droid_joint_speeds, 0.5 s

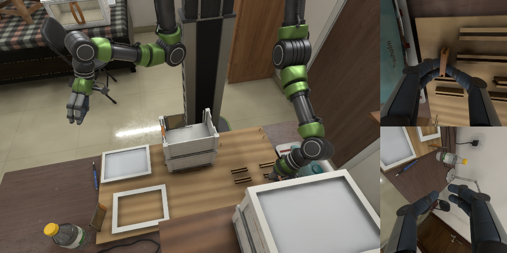R joints 64 -9 129 0 -103 -49, 324 -564 302, 71 -35 -60, 64 -1 77, 17, tips 0 -18 145, 12 16 146, -12 16 147. L joints -5 25 49 34 -77 80, 587 136 40, 1 12 -99, -10 -99 -12, 2, tips 0 9 143, 12 -9 146, -12 -10 146. Torso joints 744. Base. Camera 833 -278 842, -59 12 -80, 21 98 -1

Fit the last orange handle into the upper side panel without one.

[0.00, 0.00, 0.00, 0.00, 0.00, 0.00, 0.86, 0.000, 0.000, 0.000, 0.000, 0.000, 0.000, 0.000, 0.000, 0.000, 0.00, -0.10, 0.31, -0.01, -0.19, 0.12, 1.00, 0.000, 0.003, 0.003, 0.000, 0.000, 0.000, 0.000, 0.000, 0.000, 0.000, 0.000, 0.000, 0.000]
